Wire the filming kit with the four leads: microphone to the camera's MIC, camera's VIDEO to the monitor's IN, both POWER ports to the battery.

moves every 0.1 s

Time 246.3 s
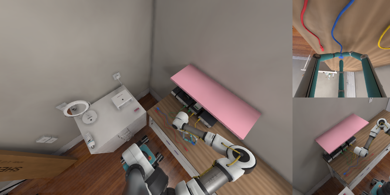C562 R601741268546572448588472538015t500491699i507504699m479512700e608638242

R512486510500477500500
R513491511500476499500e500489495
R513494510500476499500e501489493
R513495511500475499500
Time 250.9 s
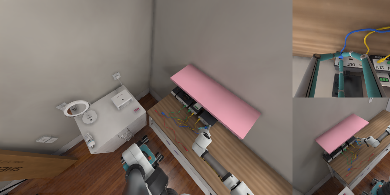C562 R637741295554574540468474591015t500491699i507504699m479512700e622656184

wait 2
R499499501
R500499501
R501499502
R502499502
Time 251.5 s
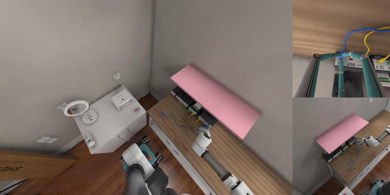C562 R638741296554574540468474591015t500491699i507504699m479512700e622656184

R502498503504503499500
R503498503507505498500
hold
hold
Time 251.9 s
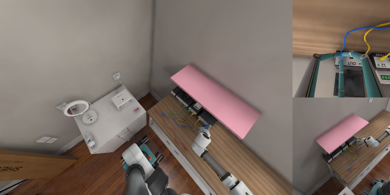C562 R639740297556572542471470591016t500491700i508504699m479512700e622658184

R501498501502501499500
hold
hold
Ri493496498
hold
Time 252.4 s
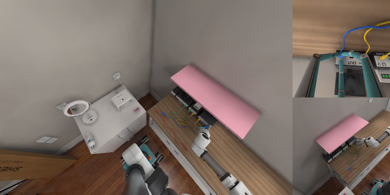C562 R639740297557571542472469591016t500491700i509503699m479512700e622659184

hold
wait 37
R502499502502501498500
R503500502504502496500
R504500503506503495500
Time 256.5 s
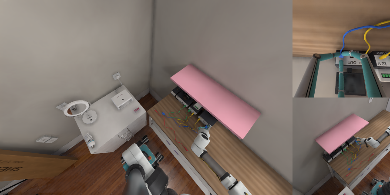C562 R639741297558569543472467590016t500491700i509503699m479512700e622660184

R505500503506503495500
R504499503505503496500
hold
hold
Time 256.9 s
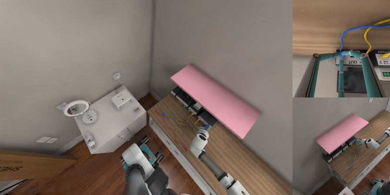C562 R640741297562565544473464589017t500490700i511501699m479512700e622663184

hold
hold
R505497503506503500500
R506496503511505502500
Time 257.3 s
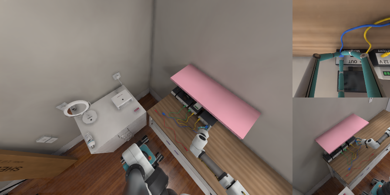C562 R640741297562564545475461589017t500490700i511501699m479512700e622663184

R506496503515507503500
R506496502515507503500e497511488
R505497503512506502500e498507492
hold
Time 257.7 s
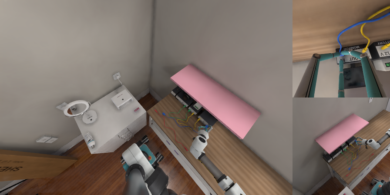C562 R641740298563560550482449584018t500490700i512500699m479512700e621667181

hold
Ri491500498
hold
hold
R502499501497497496500
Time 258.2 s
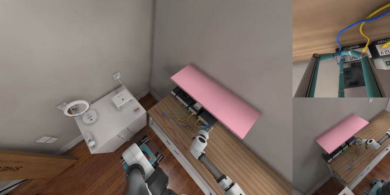C562 R641740298563559550484447583018t500490700i512499699m479512700e621667181

R499499500493493493500
R497500498490491491500
R495500497490490490500
R495500498493493493500
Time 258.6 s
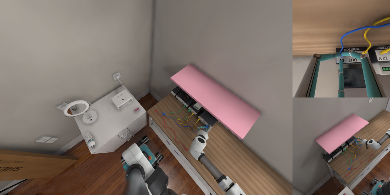C562 R640740297564559550472457586013t500494699i507503699m479512700e621666181

R496499498496496496500i495496498
Ri499497499
Rt500503500i499497499
hold
Rt500503499i498497499
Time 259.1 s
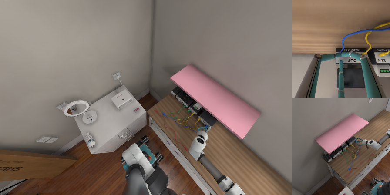C562 R639740297564558550469460586012t500495699i506503699m479512700e621666180

Rt500495500i503502500
Rt500497499i505502500
Rt500496499
Rt500495501i502501500
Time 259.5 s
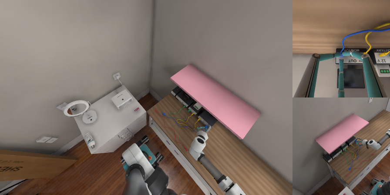C562 R639741297564559550469460586017t500492698i511505699m479512700e621666180

Rt500496501i499500500
hold
Rt500501501i499500501
hold
Rt500501500
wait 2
R491489500499496499500
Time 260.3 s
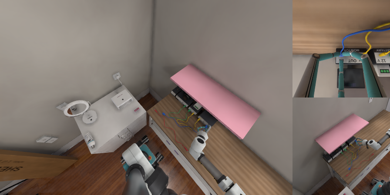C562 R639740297564558550469460586018t500489699i510505700m479512700e621666180

R482480500499491499500
R471477502498485499500
R464481505498480499500
R460488508497477499500e496498478
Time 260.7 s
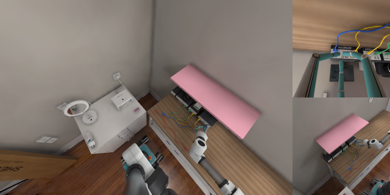C562 R630735298555559559455462581018t500489699i510505700m479512700e620663176

R459493510497475499500
R459496512497474499500
R459497514498474499500
R459498515498474499500
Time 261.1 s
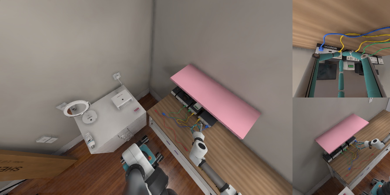C562 R616733303537561570433465566018t500489699i510505700m479512700e619662172

R458498516498474499500
R458499516497474499500
R458499517497475499500
R458499518497475499500e504484514
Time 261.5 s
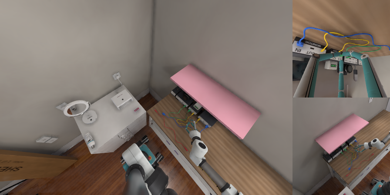C562 R603734308520562576419467548018t500489699i510505700m479512700e619660173

R459499519497475499500
R458499519497474499500
R459499519497474499500
R458500520497474499500
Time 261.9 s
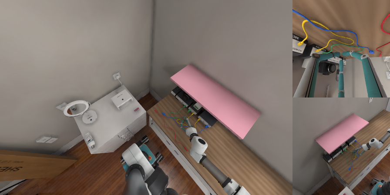C562 R587734314496565576407470521018t500489699i510505700m479512700e621654180

R458500520497474499500
R458501521497475499500
R458501521497475499500
R458502521497475499500
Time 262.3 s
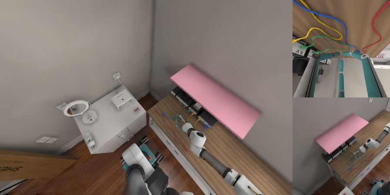C562 R572734321476567570404471495018t500489699i510505700m479512700e622645194

R458503521497474499500
R458504521497474499500
R458505521497475498500
R462505519497478498500
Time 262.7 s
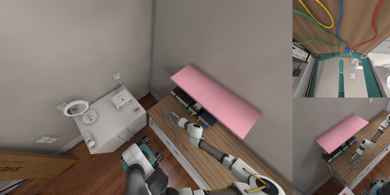C562 R557736326458570558409472469018t500489699i510505700m479512700e618634213

R466506516497481499500
R474505512498485499500
R481504508499489500500
R488502505499493500500
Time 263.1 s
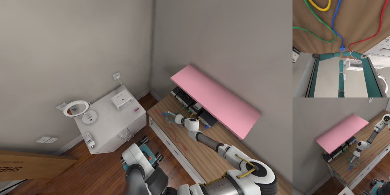C562 R550738329451571550415472456018t500489699i510505700m479512700e612629227

hold
hold
hold
hold
R500504499500501499500
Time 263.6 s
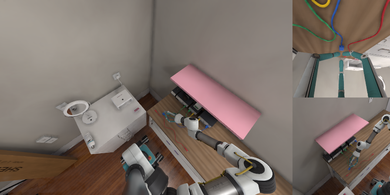C562 R548739329449572548416471454018t500489699i510505700m479512700e611628230

R501510498500502499500
R501515498500503499500
R501517498500503500500
R500517499
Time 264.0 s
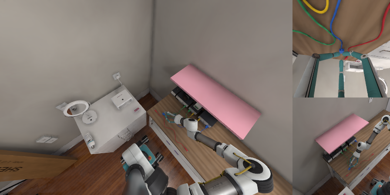C562 R549743329451572549415472456018t500489699i510505700m479512700e613632229

R499514500
R496510502
R493505505
R493504505
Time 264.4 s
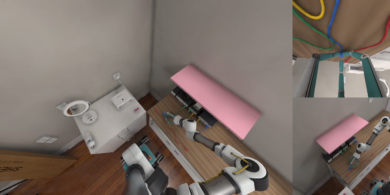C562 R548747329451572549415472456018t500489699i510505700m479512700e614637229

R495504503
R498503501
hold
hold
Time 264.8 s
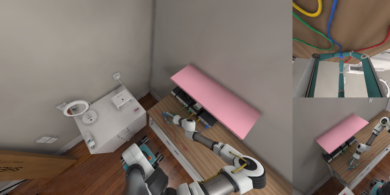C562 R548748330451572549415472456018t500489699i509506699m479512700e614638230

Ri502499500
Ri503499500
Rt500499501i504498500
hold
R498501501i505498501
Rt500498501
Ri504499502
Rt500498500i503499502
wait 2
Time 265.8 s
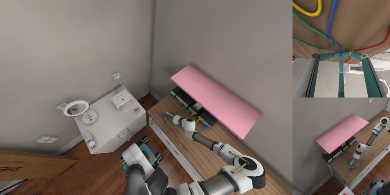C562 R547748331451572549415472456017t500489700i509505699m479512700e614638231

hold
Rt500509498i491495496
hold
Rt500507498
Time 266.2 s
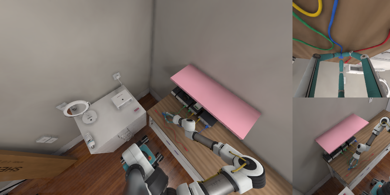C562 R548748331451572549415472457014t500492699i506506699m479512700e613638231

Rt500503499i494493497
hold
hold
hold
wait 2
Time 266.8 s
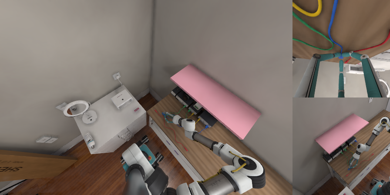C562 R547748331451572550415472456014t500492699i506505699m479512700e613638231

R499497500
R499492500500501500500
R502483502500505500500
R505475504500511500500
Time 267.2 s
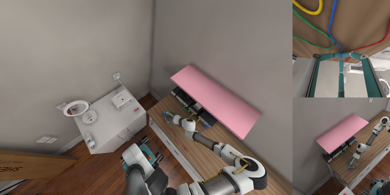C562 R548745331452572551413472459014t500492699i506505698m479512700e613637230

R508475507500517500500i493494497
R509480508500521500500
R511487509500523500500i492495497e509515483
R511491509500524500500
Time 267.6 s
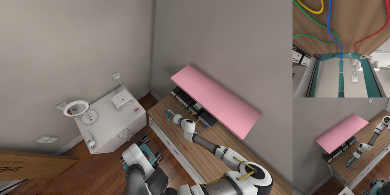C562 R552739334465572560406471480014t500492699i504505698m479512700e616637225

R511493510501525499500
R510494510501525499500
R510496510501526500500
R509497510500525500500
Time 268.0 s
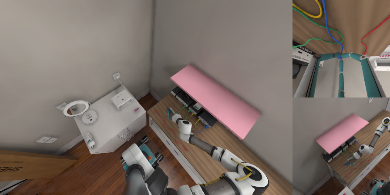C562 R557738338483572568404472506013t500492699i503505698m479512700e617645223

R509498510500525500500
R509497510500525500500
R509498510500526500500e494513519
R509499510500526500500e492511523
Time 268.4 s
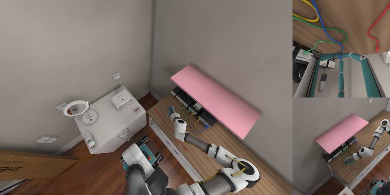C562 R562738341502572569410471533013t500492699i503505698m479512700e616651227

R509499511500525499500
R509500511500525499500
R510500511500525499500
R509500511501525500500
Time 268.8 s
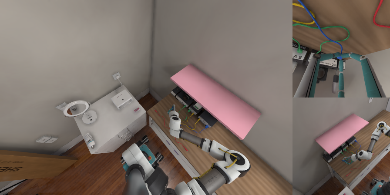C562 R567738344522572566422472556013t500492699i503505698m479512700e613654236

R509501512501525500500e484509530
R510501512500525500500
R511501513500525499500
R512502514500526499500
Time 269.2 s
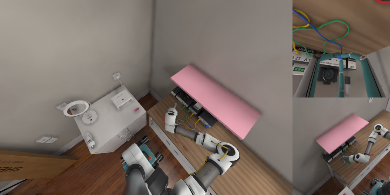C562 R571738347537572559438471573013t500492699i503505698m479512700e607657246

R513504515500526499500
R515505517500525500500
R517506518500522500500e479510526
R518506519500519500500
